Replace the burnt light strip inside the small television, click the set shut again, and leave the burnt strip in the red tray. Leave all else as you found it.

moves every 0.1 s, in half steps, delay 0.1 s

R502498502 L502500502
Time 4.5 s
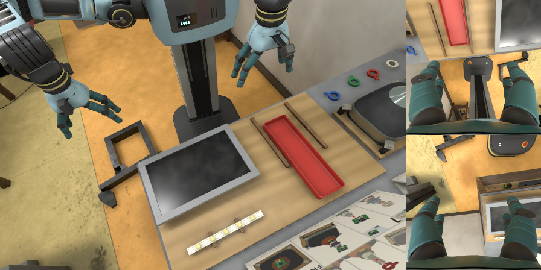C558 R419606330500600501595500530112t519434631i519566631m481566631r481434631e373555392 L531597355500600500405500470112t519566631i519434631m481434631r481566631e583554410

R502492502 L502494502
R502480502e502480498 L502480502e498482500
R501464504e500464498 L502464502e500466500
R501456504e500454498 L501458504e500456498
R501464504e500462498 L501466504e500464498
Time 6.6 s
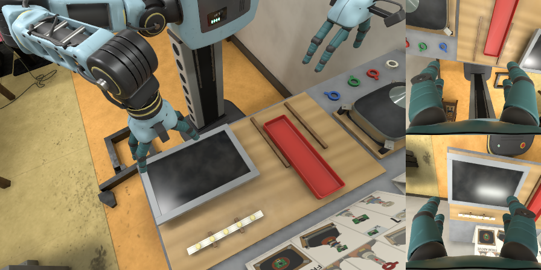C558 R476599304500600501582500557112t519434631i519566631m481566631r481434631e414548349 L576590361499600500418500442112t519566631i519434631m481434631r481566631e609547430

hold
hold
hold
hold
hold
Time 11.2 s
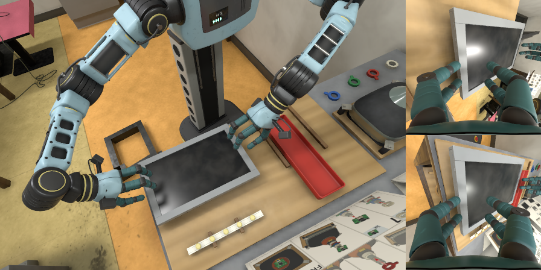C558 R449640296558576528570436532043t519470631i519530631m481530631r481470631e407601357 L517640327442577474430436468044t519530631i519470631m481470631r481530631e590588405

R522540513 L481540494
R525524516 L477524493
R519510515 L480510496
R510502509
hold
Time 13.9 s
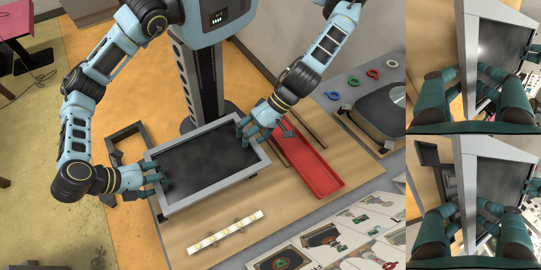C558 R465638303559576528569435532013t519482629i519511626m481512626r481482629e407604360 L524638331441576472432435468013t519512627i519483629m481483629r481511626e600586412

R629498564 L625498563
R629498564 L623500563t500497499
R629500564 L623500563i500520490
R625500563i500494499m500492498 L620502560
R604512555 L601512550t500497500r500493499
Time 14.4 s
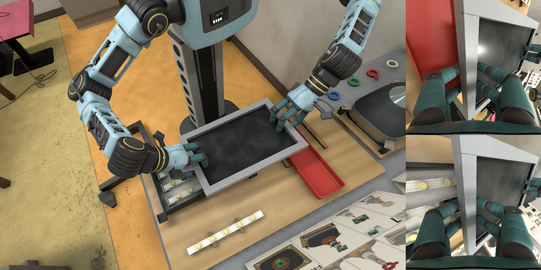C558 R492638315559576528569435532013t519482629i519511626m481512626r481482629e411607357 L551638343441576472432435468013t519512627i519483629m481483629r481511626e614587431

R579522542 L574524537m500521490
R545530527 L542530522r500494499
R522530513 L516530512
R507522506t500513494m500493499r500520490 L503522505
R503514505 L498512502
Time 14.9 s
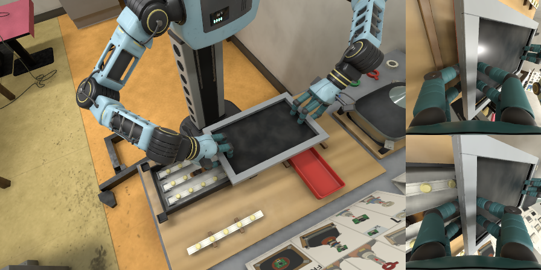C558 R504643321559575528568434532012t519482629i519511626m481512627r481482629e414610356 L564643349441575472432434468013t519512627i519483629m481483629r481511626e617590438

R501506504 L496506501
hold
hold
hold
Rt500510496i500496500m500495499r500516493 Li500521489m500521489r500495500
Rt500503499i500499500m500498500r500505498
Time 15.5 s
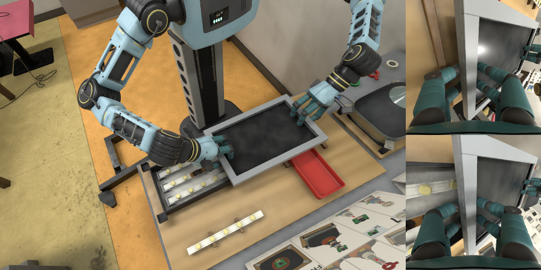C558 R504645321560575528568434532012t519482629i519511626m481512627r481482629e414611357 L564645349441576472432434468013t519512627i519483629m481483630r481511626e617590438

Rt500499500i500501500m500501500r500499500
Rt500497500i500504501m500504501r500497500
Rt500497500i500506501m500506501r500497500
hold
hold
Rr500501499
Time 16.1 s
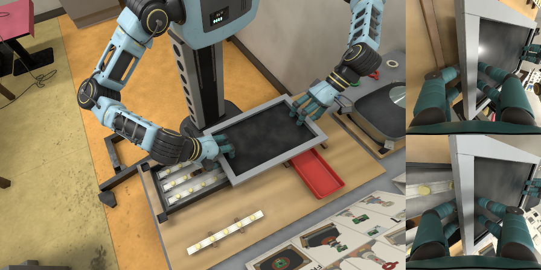C558 R504645322558576527569436532024t519476630i519516627m481516628r481476630e414610356 L564644349440575472432434468012t519513628i519484629m481484629r481512627e617590437

Rt500501499
hold
R498500502r500502499
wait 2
Rr500502500 L503500503
Rt500501500 L505500505
L509500506
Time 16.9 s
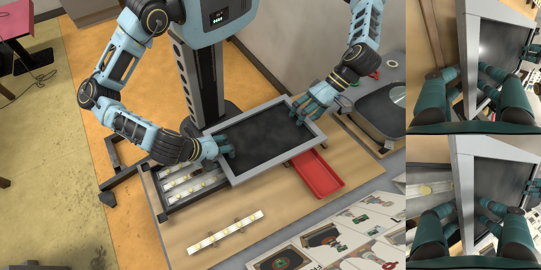C558 R504645321558577527569436532024t519477629i519517627m481517628r481477630e414610356 L564644349440575472432434468012t519514628i519485629m481485629r481513627e617590438

Rt500501500 L511500507
L513500507
Rt500496501i500506501m500507501r500497500 L513500507
Rt500494501i500510502m500510502r500494501
Rt500493501i500511503m500510503r500492501
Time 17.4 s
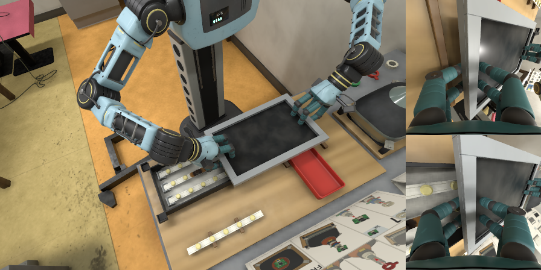C558 R504645321558577527569436532031t519474630i519521628m481522629r481475630e414610356 L566645350440575472432434468012t519514628i519485629m481485629r481513627e617590439

Rm500508502r500493501
Ri500505502r500495501
Ri500503501r500498501
Rm500502501r500501501
Rr500502500
Ri500501500
hold
Rt500500501
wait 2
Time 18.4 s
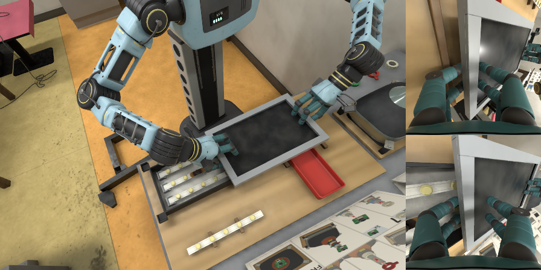C558 R504645321558577527570436532044t519470631i519530631m481531631r481470631e414610356 L566645350440575472432434468012t519514628i519485629m481485629r481513627e617590439

R496484501 L514500509
R488468497500502500500t500506500i500494500m500493500r500506500 L526498514
R474460490502518509500t500513500i500488500m500487500r500512500e478468497 L531498517
R462462485507536516500t500513500i500488500m500487500r500512500 L526498514
R455474483509556525500t500506500i500490500m500494500 L518500510
R451488483512566529500t500504500i500495500m500495500r500506500 L513500507
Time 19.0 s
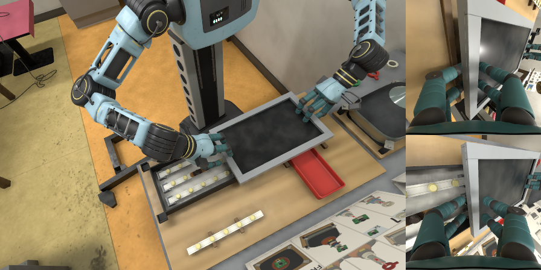C558 R500639319557579521576439522021t519482632i519520631m481519632r481480631e409604357 L570644352440575472432434468012t519514628i519485629m481485629r481513627e618590442

R451498483511572531500t500503499i500498499m500496499r500503499 L511500507
R453504483513574534500t500509497i500491497m500487496r500511496 L509500506
R453504483513576534500t500501500i500499500m500499500r500501500 L509500506
R453504481511576533500r500499501 L509500506
R453504481511576533500 L511498507
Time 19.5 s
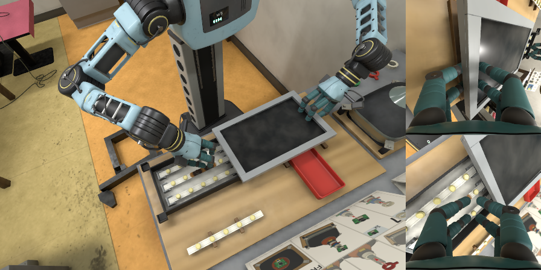C558 R489639315543590502587459473009t519487630i519513630m481512630r481487630e405600359 L572645353440575472432434468013t519514628i519485629m481485629r481513627e619590443

R453504481511576533500 L509498506
R453504481513576534500m500501500 L509498506
R453506479513576534500 L509500506
R457506480511572533500 L509500506
R459504482509566531500e510444463 L509500506
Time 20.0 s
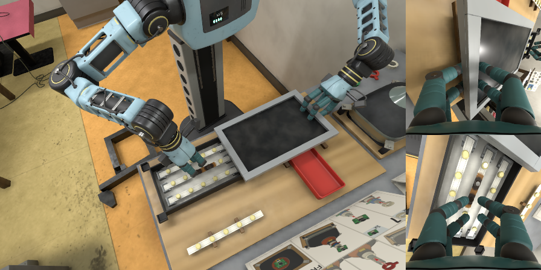C558 R479641310518598494566483427013t519485631i519515631m481515631r481485631e405591354 L574645354440575472432434468013t519514628i519485629m481485629r481513627e619590444

R468502487507550522500e512470474 Le501488494
R477500493505534515500e509496486
R486498497502518509500e508508494 L503498503
R491498502501510504500e505506497
hold
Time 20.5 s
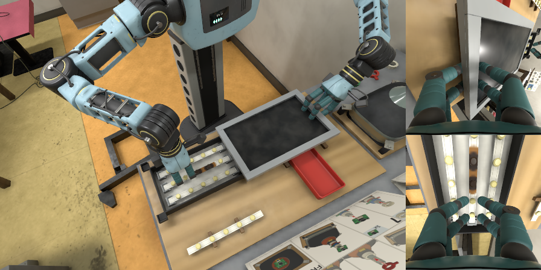C558 R473642307503600495544495410013t519485631i519515631m481515631r481485631e407588351 L575644354440575472432434468013t519514628i519485629m481485629r481513627e619589444

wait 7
Li500519489m500519488r500492499
R498500502
hold
hold
hold
R497518503
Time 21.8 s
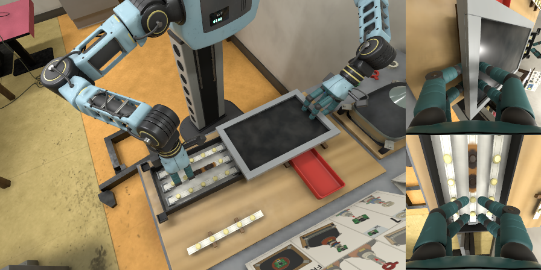C558 R473642307503600495542495410013t519485631i519515631m481515631r481485631e407588351 L575644354440575472432434468013t519514628i519485629m481485629r481513627e619589444

R498536502
R498542502
R498534502
R499526504
R499520504
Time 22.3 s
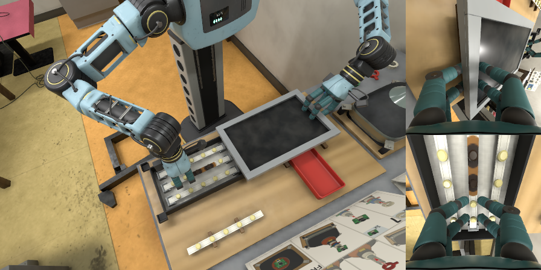C558 R472649307502600496542495410013t519485631i519515631m481515631r481485631e407591352 L575644354440575472432434468013t519514628i519485629m481485629r481513627e619589444

hold
hold
hold
Rt500505500i500496500m500495500r500505500
hold
Rt500506500i500496500m500495500r500505500
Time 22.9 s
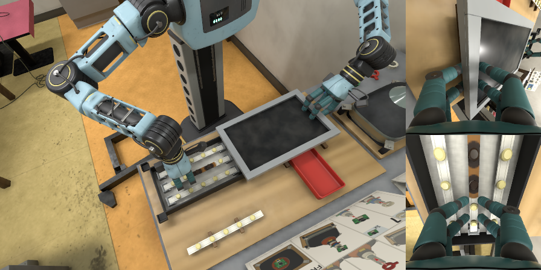C558 R472651307503600495542495410009t519488631i519513631m481513631r481487631e407592352 L575644354440575472432434468013t519514628i519485629m481485629r481513627e619589444

Rt500501500i500496500m500495500r500505500
Ri500496501m500495500r500501500
Ri500496501m500494500r500499500
R498502502i500495500m500495500
Rt500504499i500496498m500496498r500505498
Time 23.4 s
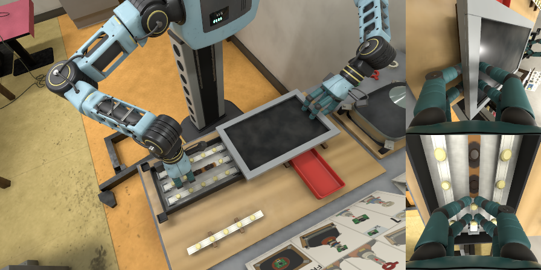C558 R473650307503600495542495410002t519489631i519508632m481508632r481489631e407591352 L575644354440575472432434468013t519514628i519485629m481485629r481513627e619589444

Rt500508497i500491495m500491495r500512495
Rt500511495i500486492m500486492r500517492
Ri500485492m500485492r500516493
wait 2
R498490502
R494474499
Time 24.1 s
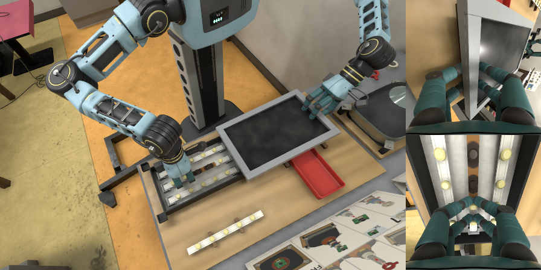C558 R472650307502600495542495409000t519492630i519507631m481507631r481492631e407591352 L575645354440575472432434468013t519514628i519485629m481485629r481513628e619589444

R490452498500500500500
R487438493
R502438480498500500500e512492484
R523444464496500499500
R546456449
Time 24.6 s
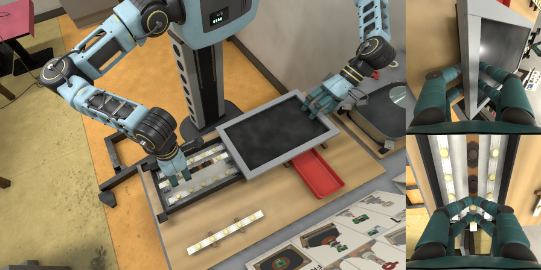C558 R472639303503600495542494409000t519492630i519507631m481507631r481492631e408589350 L575644354440575472432434468012t519514628i519485629m481485629r481513628e619589444

R574470437496500499500
R600486428495500497500
R618494424
R627500430494498499500 L500498502
R632504442 L500496502
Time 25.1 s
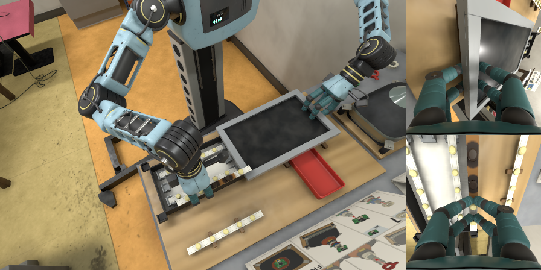C558 R492636288504600493542492409000t519492630i519507631m481507631r481492631e432603338 L575644354440575472432434468013t519514628i519485629m481485629r481513628e619589444

R636510461 L500492502502500492500
R639514484494500499500 L500488502504500491500
R640518507 L500484502505500489500
R639522530 L498480502505500487500
R638524544496496499500 L498478502506500485500
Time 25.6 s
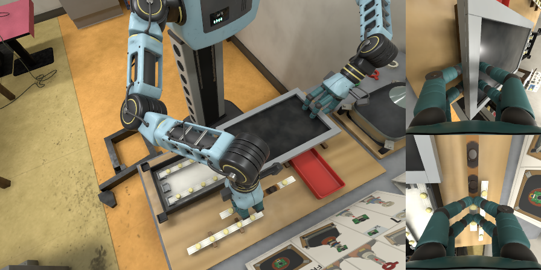C558 R520639285504600492542491410000t519492630i519507631m481507631r481493631e458605333 L575642354442577473430437467012t519514628i519486629m481486629r481513628e620587444

R636524551497488497500 L498478502506500485500
R625522553499474496500 L500480502505500487500
R602516548497450493500
R580510543497432493500 L500492502
R565504539497420493500
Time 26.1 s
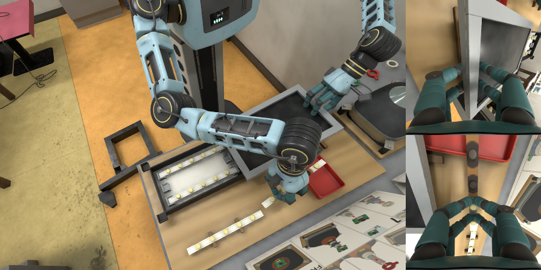C558 R545643294508599492562489423000t519492630i519507631m481507631r481492631e475605335 L575639354446580475427440466013t519514628i519486629m481486629r481513628e620585443

R559502538497416493500
R557502538497414493500
R556502535497414493500
R556500535497414493500
R556500535499414494500
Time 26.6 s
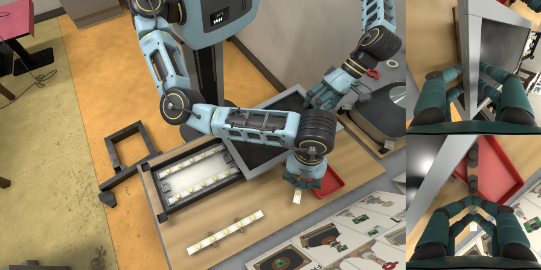C558 R557644301515599497595485473000t519492630i519507631m481507631r481492631e481603336 L575639354446580475427440466012t519514628i519486629m481486629r481513628e620585443

R556500535497414493500
R556500535497416493500
R552500532497420493500
R542498532499432494500
R523498532499452496500
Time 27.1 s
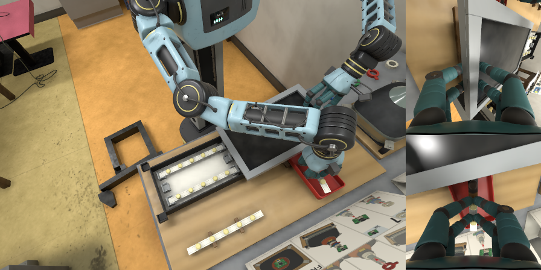C558 R569644308518598507593480531000t519492630i519507631m481507631r481492631e490599339 L575639354446580475427440466012t519514628i519486629m481486629r481514628e620585443

R508498528498474498500
R497498522498488498500
R495500513
hold
R497498503
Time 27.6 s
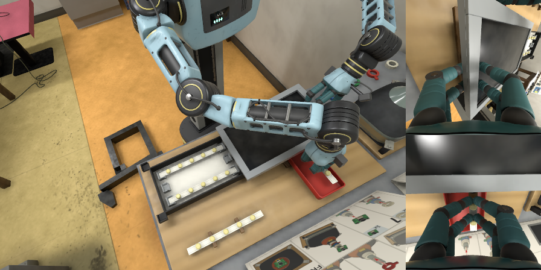C558 R570644312519598508588479542000t519492630i519507631m481507631r481492631e490600339 L575639354446580475427440466012t519515629i519486629m481486629r481514628e620585443

hold
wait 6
R494516499 L500514502498500500500
R492530498 L502526502497500503500
R490538498 L502530502497500505500
R492534498 L502526502497500503500
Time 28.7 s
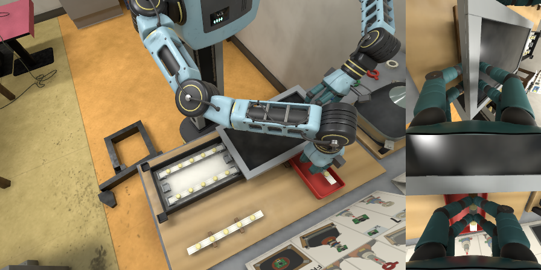C558 R569647312519598508589479542000t519492630i519507631m481507631r481492631e489602339 L575641354443578474429437467012t519514628i519486629m481486629r481514628e620587444

R494526501 L500518502498500502500
R496518501500502500500 L500512502
R498512502t500505497i500490494m500490494r500510494
Rt500498499i500500498m500500498r500500498
Rt500493501i500507500m500507500r500494500 L498500502501500494500
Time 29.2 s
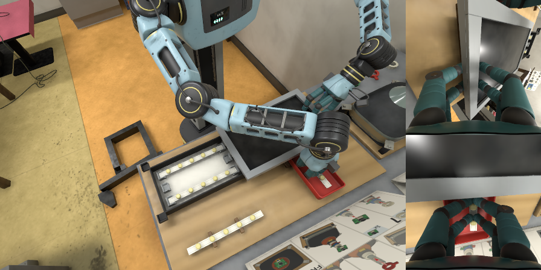C558 R569652312519598509589479541000t519492630i519507630m481507631r481492631e489603340 L575644354440575472432434468012t519514628i519486629m481486629r481514628e619589444

Rt500493501i500509501m500509501r500493501
Rr500493501
Ri500503501m500503501r500496501
Rt500498501m500501500
Rt500498501
